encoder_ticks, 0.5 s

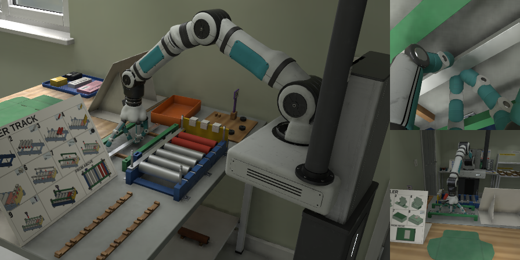R joints 2 61 71 0 48 168, 715 -26 23, 0 0 -100, -99 -17 0, 14, tips 0 -15 145, 111 -36 130, 6 13 145, -7 13 145, -112 -36 129. Torso joints 692. Base. Camera -289 1046 756, 51 -75 -42, -81 -58 7
2074,2740,2857,2046,2594,3960,14,0,-15,145,111,-36,130,6,13,145,-7,13,145,-112,-36,129,692,0,0,2048

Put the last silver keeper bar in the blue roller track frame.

2074,2717,2868,2046,2607,3960,0,0,13,123,112,-37,129,-5,-9,128,4,-8,129,-112,-37,129,692,0,0,2048
